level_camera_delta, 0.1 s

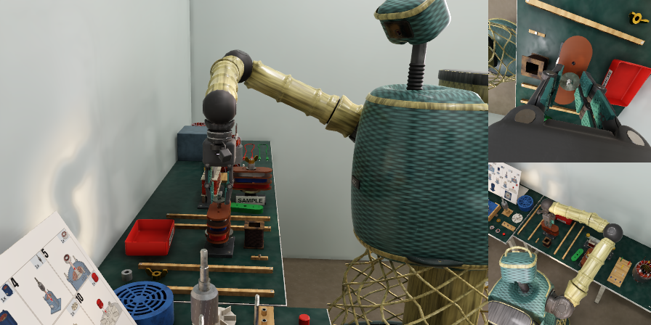R -59 378 1039, -1 100 0, -100 -1 4, 32. Base. Camera 534, 0 27 96, 100 -2 0

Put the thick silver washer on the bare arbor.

R501505500500500500490 B500500500
